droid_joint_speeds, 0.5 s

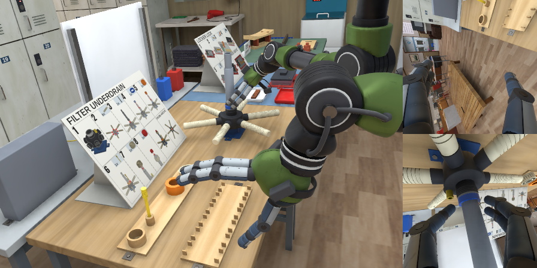R joints 54 -6 95 24 -43 -146, 445 -503 129, 67 26 -69, -21 96 16, 52, tips 0 -35 146, 12 34 147, -12 34 147. L joints 1 -40 141 0 -84 -1, 356 224 246, 83 1 -56, -56 0 -83, 126, tips 0 75 145, 12 -74 147, -12 -74 147. Torso joints 754. Base. Camera 257 630 590, 24 -86 -45, -97 -22 -10

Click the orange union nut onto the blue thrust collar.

[0.17, -0.15, 0.27, 0.10, -0.31, -0.22, 0.53, 0.000, 0.000, 0.000, 0.000, 0.001, -0.002, 0.000, 0.000, 0.000, 0.00, 0.00, 0.00, 0.00, 0.00, 0.00, 0.00, 0.000, 0.000, 0.000, 0.000, 0.000, 0.000, 0.000, 0.000, 0.000, 0.000, 0.000, 0.000, 0.000]
